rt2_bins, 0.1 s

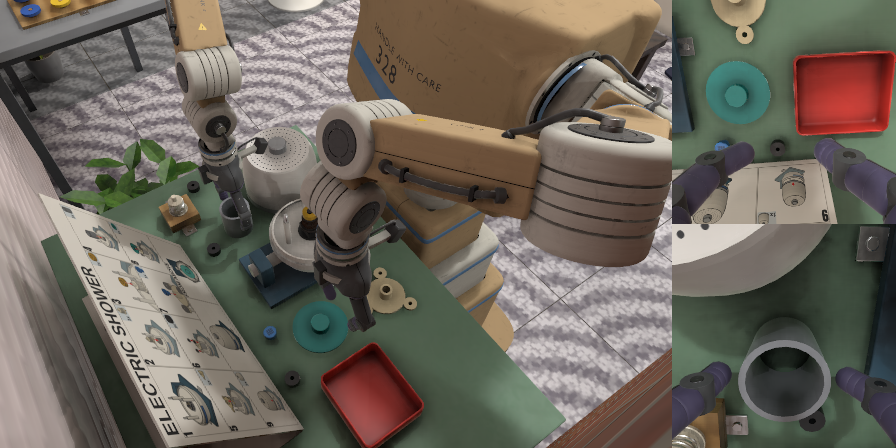R 385 -137 55, 0 0 -100, 0 100 0, 68, tips 0 -43 146, 0 42 147. L 371 201 185, 0 0 -100, 0 100 0, 39, tips 0 28 146, 0 -27 147. Base. Camera 565 477 831, -33 -49 -80, -83 56 0

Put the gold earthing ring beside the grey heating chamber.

0 128 128 137 128 128 128 134 128 132 128 128 123 128 128 128 128 128 128 128 177 128 128 128 128 128 128 128 128 128
